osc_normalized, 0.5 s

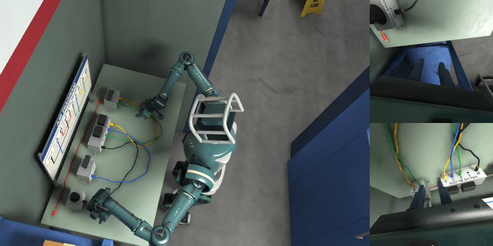R 455 -140 178, 51 -1 -86, 1 100 0, 32. L 439 502 223, 6 25 -97, -96 27 1, 36. Base. Camera 182 817 1910, 0 -50 -87, -95 -27 15

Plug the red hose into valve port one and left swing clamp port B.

[0.000, 0.000, 0.000, 0.000, 0.000, 0.000, 0.42, 0.000, 0.000, 0.000, 0.000, 0.000, 0.000, 0.34, 0.109, 0.426, -0.261]
